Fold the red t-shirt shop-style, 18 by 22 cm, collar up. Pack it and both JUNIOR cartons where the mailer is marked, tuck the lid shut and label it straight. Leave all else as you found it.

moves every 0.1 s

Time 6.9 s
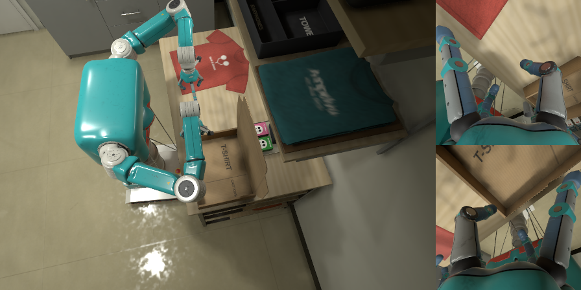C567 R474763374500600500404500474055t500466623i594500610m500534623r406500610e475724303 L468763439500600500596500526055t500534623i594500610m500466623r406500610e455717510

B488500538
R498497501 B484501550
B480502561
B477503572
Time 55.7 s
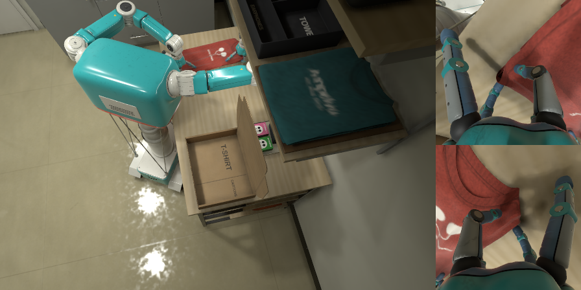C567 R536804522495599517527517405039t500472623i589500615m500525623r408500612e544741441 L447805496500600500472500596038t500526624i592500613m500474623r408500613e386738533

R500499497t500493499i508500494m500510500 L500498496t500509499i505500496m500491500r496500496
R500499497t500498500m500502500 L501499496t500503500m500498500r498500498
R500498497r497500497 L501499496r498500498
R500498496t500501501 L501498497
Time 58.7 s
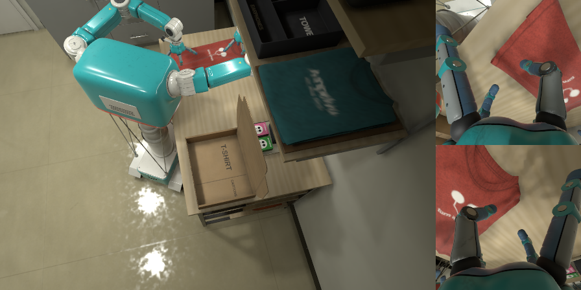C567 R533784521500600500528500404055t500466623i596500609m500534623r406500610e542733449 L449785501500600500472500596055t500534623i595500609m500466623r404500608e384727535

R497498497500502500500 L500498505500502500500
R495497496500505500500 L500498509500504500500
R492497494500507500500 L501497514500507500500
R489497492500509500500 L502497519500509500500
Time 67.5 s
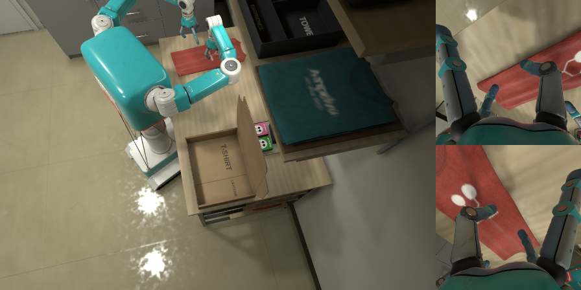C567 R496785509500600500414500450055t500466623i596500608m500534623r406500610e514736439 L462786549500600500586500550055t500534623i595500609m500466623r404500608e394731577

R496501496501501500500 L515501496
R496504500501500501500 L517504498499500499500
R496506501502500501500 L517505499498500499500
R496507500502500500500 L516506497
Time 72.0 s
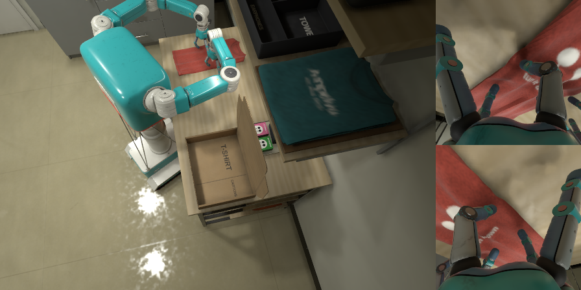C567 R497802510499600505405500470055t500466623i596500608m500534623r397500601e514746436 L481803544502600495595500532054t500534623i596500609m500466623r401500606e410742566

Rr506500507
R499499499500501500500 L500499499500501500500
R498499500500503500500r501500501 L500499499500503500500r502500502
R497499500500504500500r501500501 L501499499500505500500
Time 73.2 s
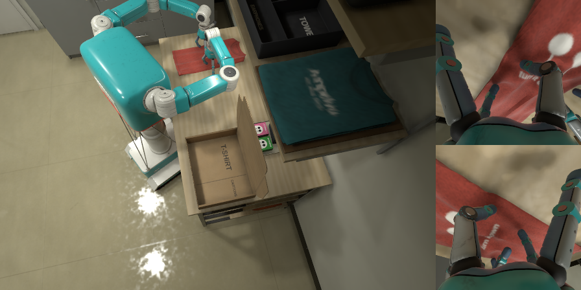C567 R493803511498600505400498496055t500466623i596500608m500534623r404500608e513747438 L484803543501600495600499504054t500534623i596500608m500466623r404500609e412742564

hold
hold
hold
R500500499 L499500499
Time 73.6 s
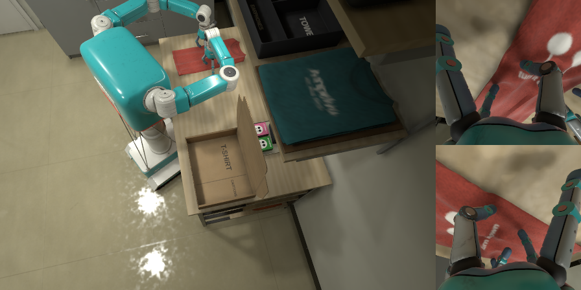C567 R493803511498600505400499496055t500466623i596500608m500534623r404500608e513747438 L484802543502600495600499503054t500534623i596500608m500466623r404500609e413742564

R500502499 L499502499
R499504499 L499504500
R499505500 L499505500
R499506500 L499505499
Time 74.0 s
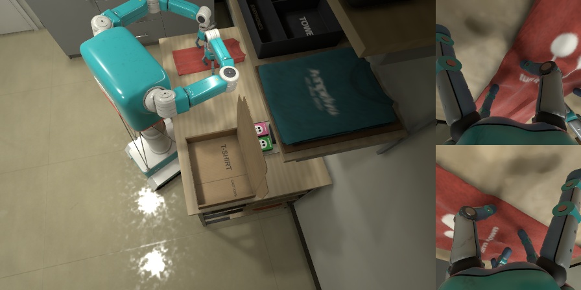C567 R493805511499600505400499496055t500466623i596500608m500534623r404500608e513748438 L484805543502600495600499503054t500534623i596500608m500466623r404500609e412743564

R499506499 L500505499
R499505499 L500504499
R500503499 L500502500
Rt500500501 L499502500
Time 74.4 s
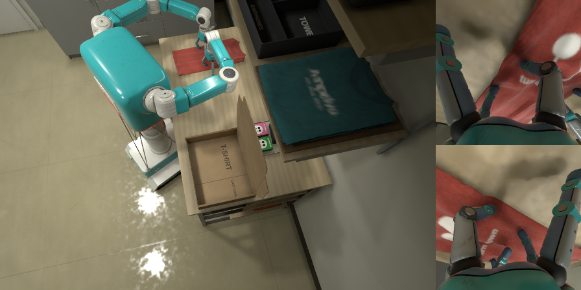C567 R493806511499600506400499496055t500466623i596500608m500534622r404500608e512749438 L484806543502600495600499503054t500534623i596500608m500466623r404500609e413744564

R500502499499501500500 Lt500501501
hold
Rt500504499i499500501m500493499r501500501
Rt500508498i496500503m500488498r504500503 Lt500496500m500504500
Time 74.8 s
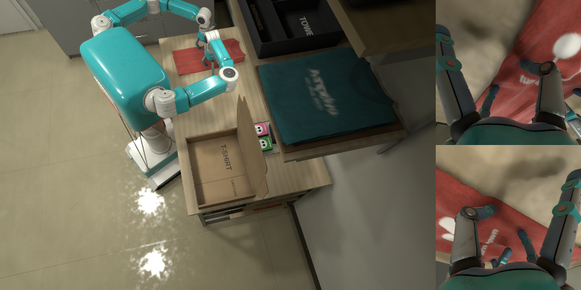C567 R493806511499600505400499497052t500467623i596500609m500533622r404500609e512749438 L484806543502600495600499503054t500534623i596500608m500466623r404500609e413744564

Rt500516495i495500504m500477493r505500504 Lt500495500
Rt500523491i495500504m500469486r506500505 Lt500495500
Rt500521491i495500504m500472486r505500504 Lt500494500m500504500
R499500500t500516493i495500504m500481490r505500504 Lt500494500m500504501
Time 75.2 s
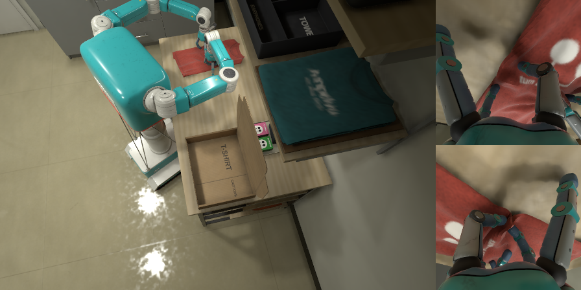C567 R493807511499600505400499497004t500488615i590500613m500505612r410500614e512749438 L484806543502600495600498503047t500529623i596500608m500469623r404500609e413744564

Rt500510497i495500504m500489496r505500504 Lt500494500
Ri494500504r506500504 Lt500494500m500505500
Rt500511495i494500504m500488494 Lt500494500m500506500
Rt500515493i496500502m500484492r502500501 Lt500494500
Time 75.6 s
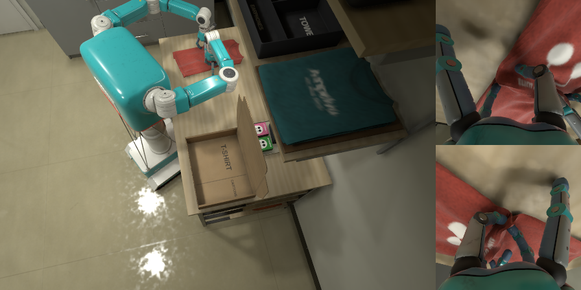C567 R493807511499600505400499497003t500488618i584500618m500505614r416500618e512749438 L484806543502600495600498503038t500523624i596500608m500472623r404500609e413744564

Rt500516492i496500502m500483491r502500501 Lt500494500m500505500
Rt500517492m500482490r503500502 Lt500494500m500505500
Rt500518490i496500502m500480488r504500502 Lt500494500m500505500
Rt500519489i496500502m500480487 Lt500494499m500505500
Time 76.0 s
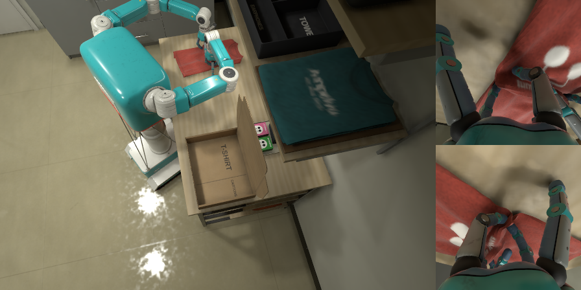C567 R493807511499600505400499497002t500489621i580500620m500505618r419500620e512749438 L484806543502600495600498503028t500517624i596500608m500476623r404500609e413744564

Rt500520488i496500502m500479485r501500501 Lt500493499m500505500
Rt500520487i497500502m500478484r502500501 Lt500494499m500506500
Ri497500501 Lt500495500
Rr499500499 Lt500495500m500505500
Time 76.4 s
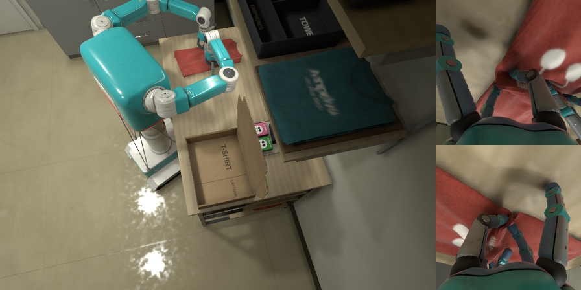C567 R493807511499600505400499497002t500490622i577500622m500506619r421500621e512749438 L484806543502600495600498503019t500512623i596500608m500480623r404500609e413744564

Ri499500500r500500499 L500502500t500495500m500506500
Rr501500500 Lt500494500
Rr503500501 Lt500494499m500506499
Rr504500502 Lt500499499m500506499
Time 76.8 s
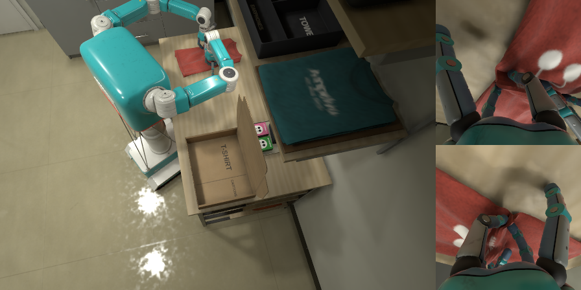C567 R493807511499600505400499497002t500490622i576500622m500506619r421500620e512749438 L484806543502600495600498503011t500507624i596500608m500483624r404500609e413744564

Lm500507499
Lt500493496i500500501m500509496
Lt500483491i497500503m500520488r502500502
Lt500476484i495500504m500529479r505500504
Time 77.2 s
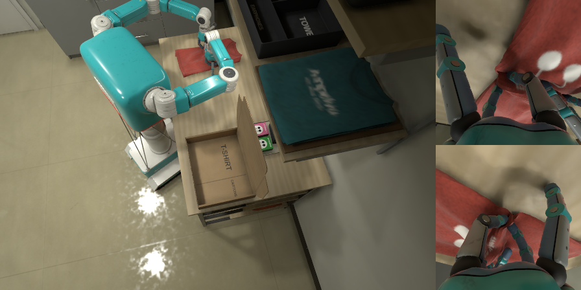C567 R493807511499600505400499497002t500490622i576500622m500506619r423500621e512749438 L484806543502600495600498503005t500506623i596500608m500487622r404500609e413744564

Lt500477483i494500505m500529478r507500506
Li493500505
Li495500503r505500504
Li497500502r505500504
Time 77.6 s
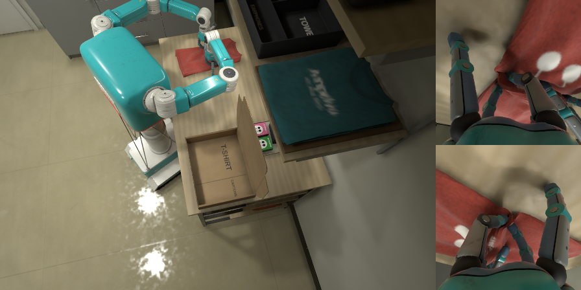C567 R493807511499600505400499497002t500490622i576500622m500506619r423500621e512749438 L484806543502600495600498503003t500504622i584500618m500488622r411500615e413744564

Lr505500503
hold
Li502500499r502500501
Lr504500502
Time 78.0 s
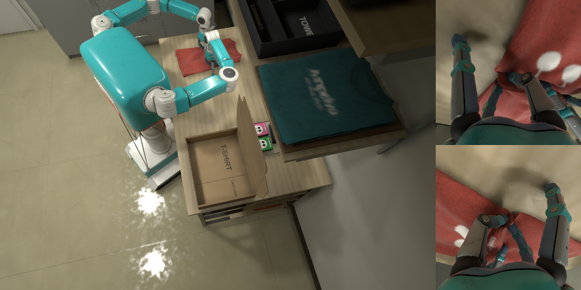C567 R493807511499600505400499497002t500490622i576500622m500506619r423500621e512749438 L484806543502600495600498503003t500504622i583500619m500488622r415500617e413744564

Lr505500503
Lr505500503
Lr505500502
hold
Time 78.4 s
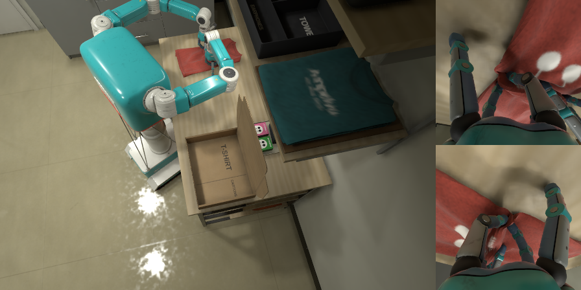C567 R493807511499600505400499497002t500490622i576500622m500506619r423500621e512749438 L484806543502600495600498503003t500504622i585500618m500488622r421500621e413744564

hold
Lr503500501
hold
hold
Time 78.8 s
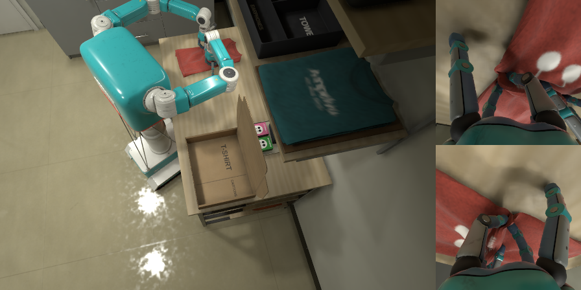C567 R493807511499600505400499497002t500490622i576500622m500506619r423500621e512749438 L484806543502600495600498503003t500504622i585500618m500488622r424500621e413744564

hold
hold
hold
hold
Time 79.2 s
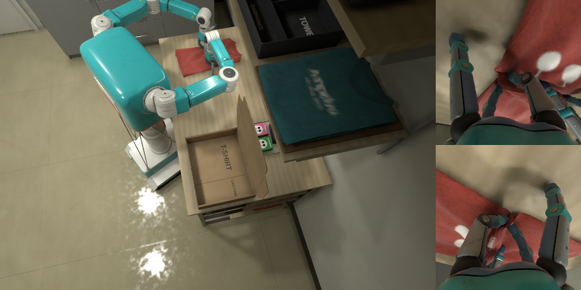C567 R493807511499600505400499497002t500490622i576500622m500506619r423500621e512749438 L484806543502600495600498503003t500504622i585500618m500488622r424500621e413744564

hold
hold
hold
R500500499 L498500500
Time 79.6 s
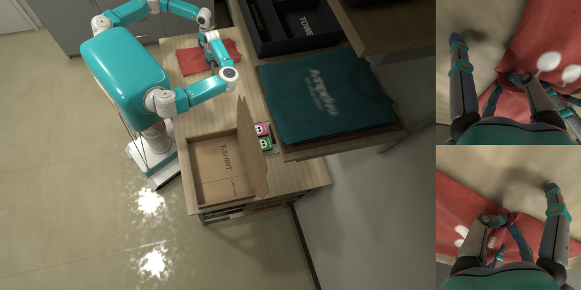C567 R493807511499600505400499497002t500490622i576500622m500506619r423500621e512749438 L484806543502600495600498503003t500504622i585500618m500488622r424500621e413744564

R500498499 L498498500
R500495499 L498495501
R499491499500500499500 L499491501
R499487500m500477482 L499486500501500499500
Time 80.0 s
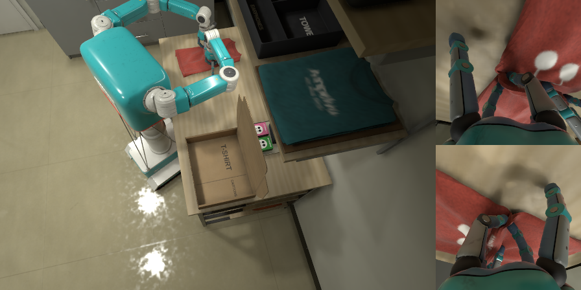C567 R493804511499600505400500496002t500490622i576500622m500505619r424500622e513748438 L484804543502600495600498503003t500504622i585500618m500488621r425500621e413743564

R500484500501500499500 L499483499
R500481499 L499481500500500499500
R499479499500500499500 L499480500500499499500
R499478500500500498500 L499478500501499498500
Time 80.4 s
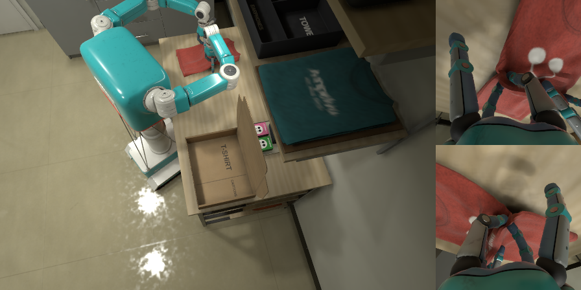C567 R493796511501600505400501497002t500490622i576500622m500505619r424500622e513744438 L484796543504600496600496504003t500504622i585500618m500488621r425500622e412739565

R499478500 L500478500
R499479499501500499500 L499479500500500499500
R500479499501500499500 L499479500500500499500
R500479499500500498500 L499479499500500498500
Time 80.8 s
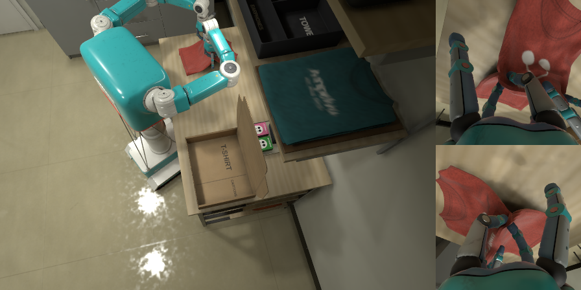C567 R493788511503600506400503496002t500490622i576500622m500505619r424500622e514739438 L484788543506600496600494504003t500504622i585500618m500488621r425500622e411735566

R499479499500500498500 L500479499501500498500
R499478500501500498500 L499478500501500498500
R499478499501500497500 L499479500501500497500
R499478499501500497500 L499479500501500497500
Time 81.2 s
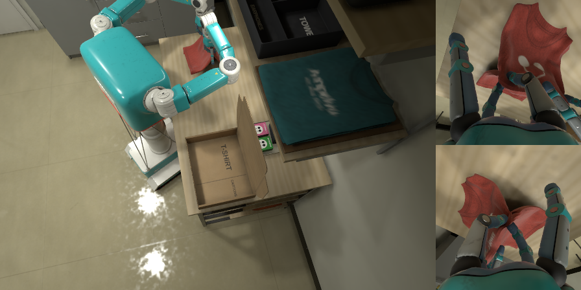C567 R493779511507599507400507496002t500490622i576500622m500505619r424500622e513734438 L484779543510599497599490504003t500504622i585500618m500488621r425500622e409730567

R499479499501500497500 L499478499501500497500
R499479500501500497500 L499478499501500497500
R499479500501500497500 L499479500501500497500
R499478499501500496500 L499479500501500497500
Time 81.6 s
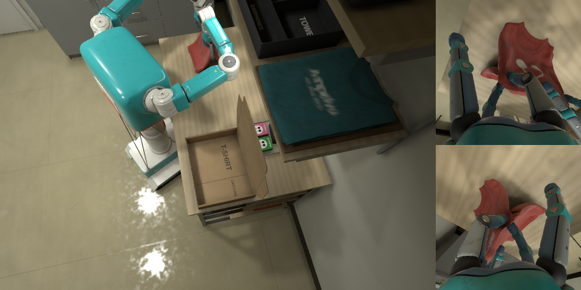C567 R493771511511599509401511497002t500490622i576500622m500505619r424500622e513728439 L484771544514599499599486503003t500504622i585500618m500488621r425500622e408726568

R499479499501500496500t500520486 L499479499501500497500
R499479499501500497500 L499478499501500496500
R500479499500500497500 L499479500501500496500
R500478499501500497500 L499479500501500497500
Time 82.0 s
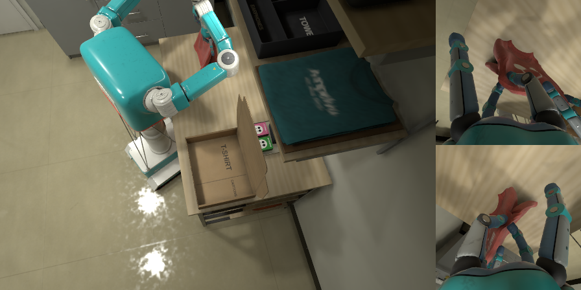C567 R494763511516598510401516497002t500490622i576500622m500505619r424500622e512723439 L484762544519598500598481503003t500504622i585500618m500488621r425500622e406722568

R499479500501500497500 L499479499501500497500
R499480499501500497500 L499480499501500497500
R498483499501500497500e496484500 L499483500501500498500
R499486499e497484498 L499485500500500498500
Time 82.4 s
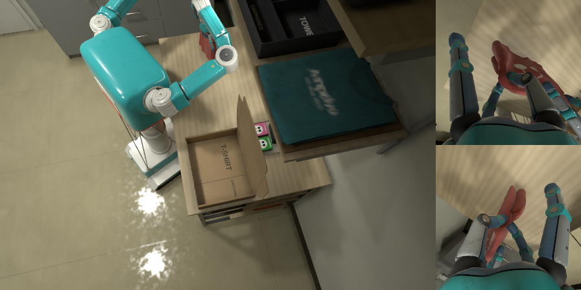C567 R493755511520597511402520497002t500490622i576500622m500505619r424500622e510717439 L484755544523597501597477503003t500504622i585500618m500488621r425500622e405718568

R499488500500500498500e496487500 L499488499500500498500
R499491500e498493499 L499492499
R499495499e499496499 L499495500
R500497499
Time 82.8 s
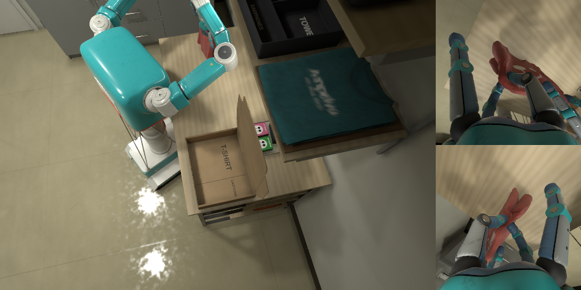C567 R493751511522597511403522497002t500490622i576500622m500505619r424500622e509713439 L484751544524597501597476503003t500504622i585500618m500488621r425500622e404716568

hold
hold
hold
hold
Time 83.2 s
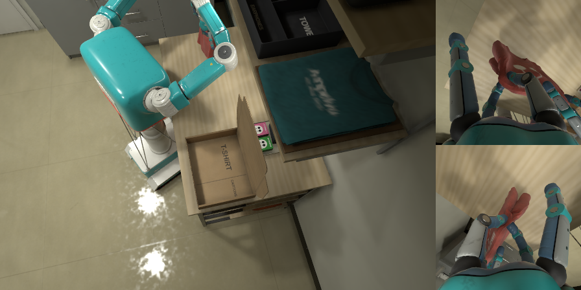C567 R493751511522597511403522497002t500490622i576500622m500505619r424500622e509713439 L484751544524597501597476503003t500504622i585500618m500488621r425500622e404716568

hold
hold
hold
hold
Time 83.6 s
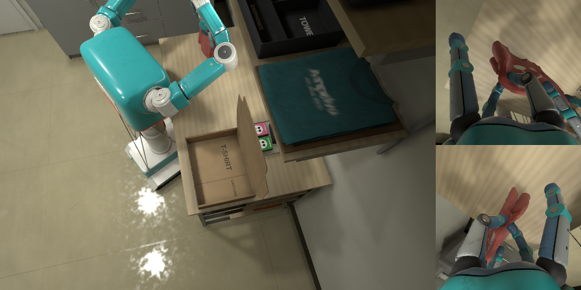C567 R493751511522597511403522497002t500490622i576500622m500505619r424500622e509713439 L484751544524597501597476503003t500504622i585500618m500488621r425500622e404716568

hold
hold
hold
hold
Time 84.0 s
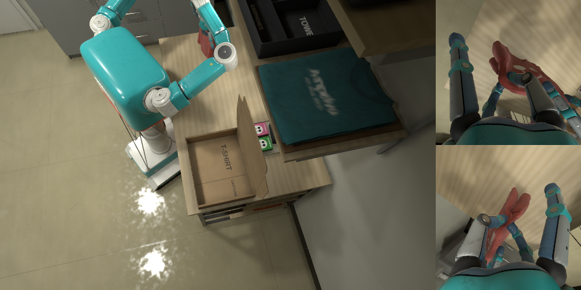C567 R493751511522597511403522497002t500490622i576500622m500505619r424500622e509713439 L484751544524597501597476503003t500504622i585500618m500488621r425500622e404716568

R498501499 L498500499
R497504498 L497503498
R494508498 L494508498
R492512497 L492513497
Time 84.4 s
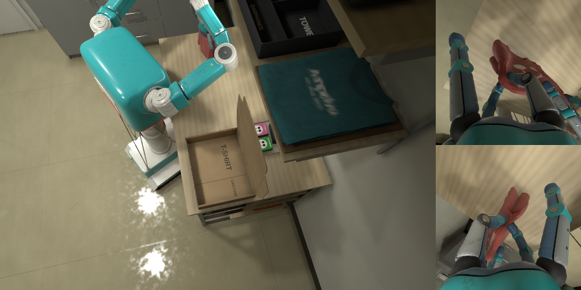C567 R492754510522597511403522497002t500490622i576500622m500505619r424500622e510714439 L482754543524597501597476503003t500504622i585500618m500488621r425500622e403717569

R490514497 L490515497
R489514497 L489514496
R488514496 L488514496
R487514496 L488513496
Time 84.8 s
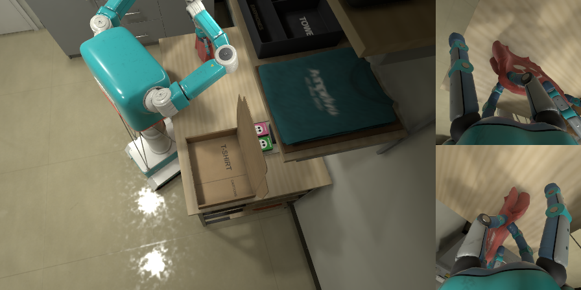C567 R487761509522597511403522497002t500490622i576500622m500505619r424500622e510717439 L478761542524597501597476503003t500504622i585500618m500488621r425500622e400721572

R487513496 L487513496
R487513496 L487513496
R487513496 L487513495
R487512495 L487512495
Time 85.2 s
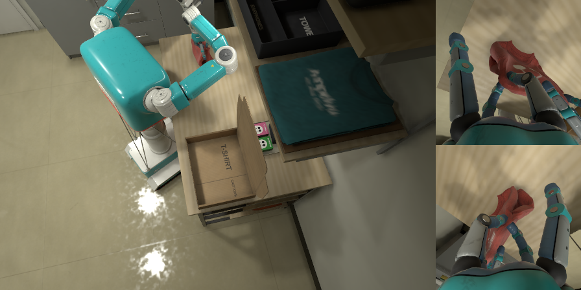C567 R483767508522597511403522497002t500490622i576500622m500505619r424500622e510720441 L473767540524597501597476503003t500504622i585500618m500488621r425500622e396724575

R486512495 L486512496
R485512496 L485512496
R485512496 L485511495
R485511495 L485511495
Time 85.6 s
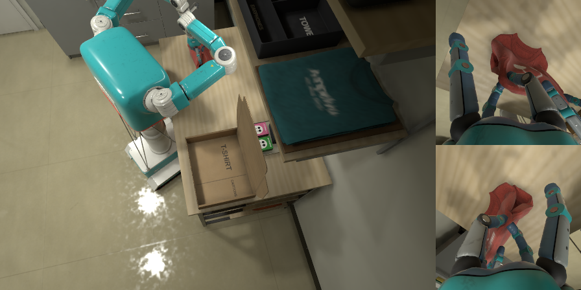C567 R476773506522597511403522497002t500490622i576500622m500505619r424500622e509723443 L466773538524597501597476503003t500504622i585500618m500488621r425500622e392726577

R485511494 L484511495
R484511495 L484510495
R484510495 L484510495
R485508495 L485509495
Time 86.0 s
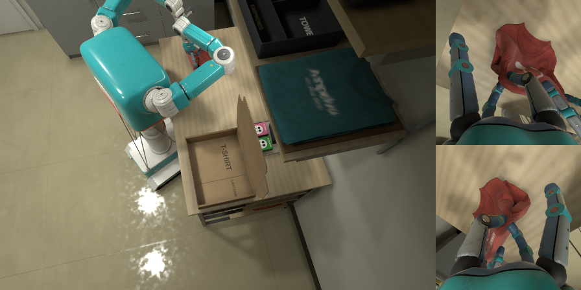C567 R469779504522597511403522497002t500490622i576500622m500505619r424500622e508725445 L460778537524597501597476503003t500504622i585500618m500488621r425500622e388729579

R488505496 L489505496
R493502498 L493502497
R497500499 L496501499
hold
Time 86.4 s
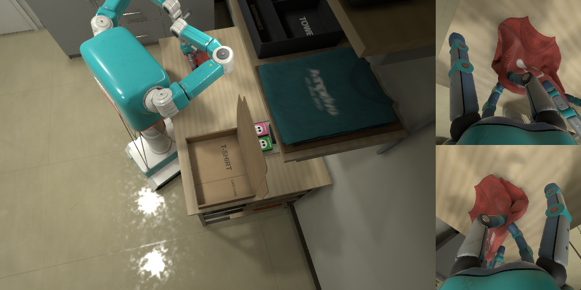C567 R467780503522597511403522497002t500490622i576500622m500505619r424500622e507726446 L457780536524597501597476503003t500504622i585500618m500488621r425500622e386729580

R499499499
L500498499
hold
hold
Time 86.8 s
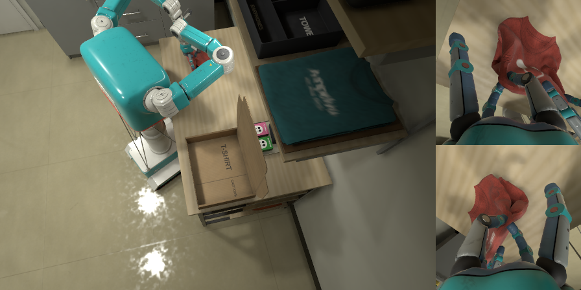C567 R467780503522597511403522497002t500490622i576500622m500505619r424500622e507726446 L457780536524597501597476503003t500504622i585500618m500488621r425500622e386730580

hold
hold
R498500499 L497500499
R495502499 L495502498
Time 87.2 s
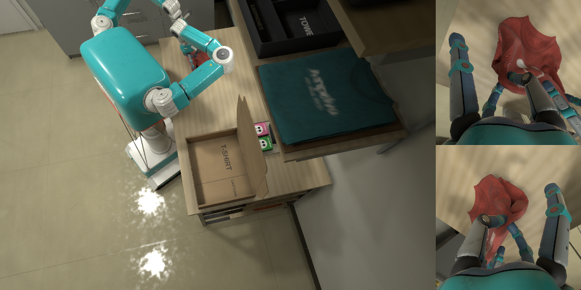C567 R467780503522597511403522497002t500490622i576500622m500505619r424500622e507726446 L457780536524597501597476503003t500504622i585500618m500488621r425500622e386730580

R491505497 L492505497
R489507496 L489507497
R488509496 L487509496
R487510496 L487509496500500499500
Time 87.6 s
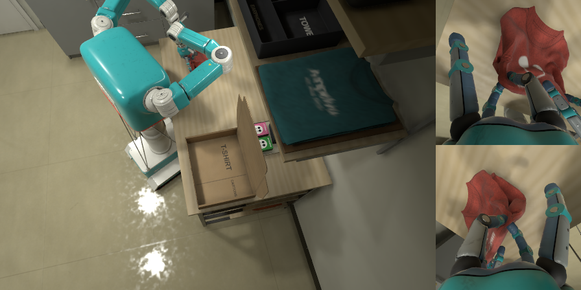C567 R462784502522597511403522497002t500490622i576500622m500505619r424500622e506728448 L452784534524597501597476503003t500504622i585500618m500488621r425500622e384731581

R486510496 L487509495
R486510496501500500500 L487509495
R487510495 L487510495
R487509495 L486510496e494503501
